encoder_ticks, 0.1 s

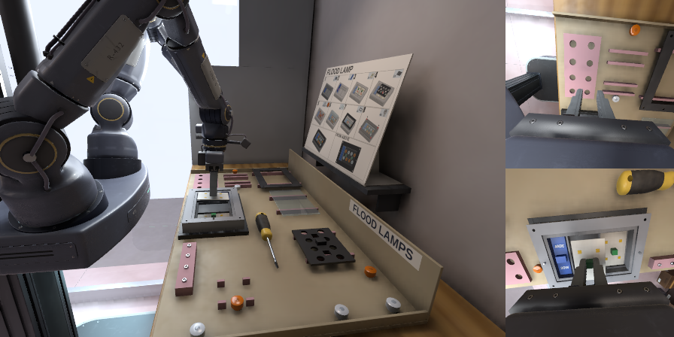R joints -31 49 6 105 -30 48 61, 367 22 80, -6 -7 -100, 0 -100 7, 12. L joints 14 19 11 122 -36 43 -67, 367 253 119, 0 0 -100, 100 0 0, 26. Torso joints 529. Base. Camera 369 -672 365, 15 94 -30, 99 -15 2
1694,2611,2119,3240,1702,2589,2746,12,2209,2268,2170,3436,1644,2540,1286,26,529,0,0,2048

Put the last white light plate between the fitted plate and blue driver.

1686,2646,2106,3241,1691,2546,2767,9,2210,2268,2171,3436,1644,2540,1286,26,529,0,0,2048
